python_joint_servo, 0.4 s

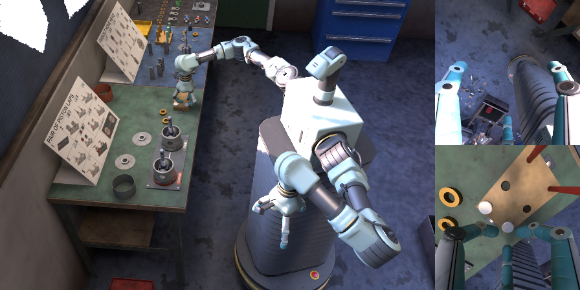R joints 52 77 -63 79 112 -93 -148, 408 -593 54, 0 1 -100, -100 7 0, 33, tips 0 -25 133, 21 12 132, -21 12 132. L joints 136 73 -99 123 -117 147 -49, 305 366 385, 0 0 -100, 72 -70 0, 142, tips 0 82 147, 71 -41 147, -71 -41 147. Torso joints 389. Base. Camera 660 926 1390, -18 -65 -73, -97 25 2
right.servo_j([0.904, 1.343, -1.103, 1.376, 1.962, -1.630, -2.580])
right.gripper.move(0.033)
right.move_thumb(0.000, -0.025, 0.133)
right.move_index(0.021, 0.012, 0.132)
right.move_middle(-0.021, 0.012, 0.132)
left.servo_j([2.381, 1.280, -1.720, 2.143, -2.048, 2.561, -0.849])
left.gripper.move(0.142)
left.move_thumb(0.000, 0.082, 0.147)
left.move_index(0.071, -0.041, 0.147)
left.move_middle(-0.071, -0.041, 0.147)
torso.move(0.389)
base.move(0.000, 0.000, 0.000)

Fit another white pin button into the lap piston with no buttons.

right.servo_j([0.900, 1.341, -1.100, 1.356, 1.955, -1.622, -2.602])
right.move_index(0.021, 0.013, 0.132)
right.move_middle(-0.021, 0.013, 0.132)
